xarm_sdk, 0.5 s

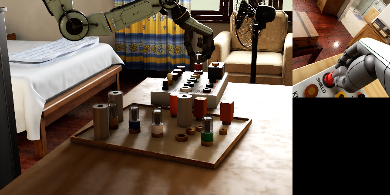R 609 347 115, 2 4 -100, 84 55 4, 17, tips 19 38 148, 31 75 150, 7 72 150, -14 52 68. Camera 911 -1252 433, -29 91 -28, 95 30 -2
arm.set_servo_cartesian([609.1, 347.2, 114.9, 177.7, -1.5, 123.3])
arm.set_gripper_position(122)
arm.move_thumb(18.8, 38.1, 148.4)
arm.move_index(30.9, 75.0, 149.8)
arm.move_middle(7.0, 72.4, 149.6)
arm.move_ring(-14.2, 51.6, 67.6)

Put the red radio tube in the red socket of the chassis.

arm.set_servo_cartesian([608.9, 348.0, 107.9, 177.7, -1.5, 123.3])
arm.set_gripper_position(11)
arm.move_thumb(21.8, 70.1, 135.4)
arm.move_index(27.9, 58.0, 143.8)
arm.move_middle(6.8, 57.9, 142.8)
arm.move_ring(-14.3, 51.6, 67.6)
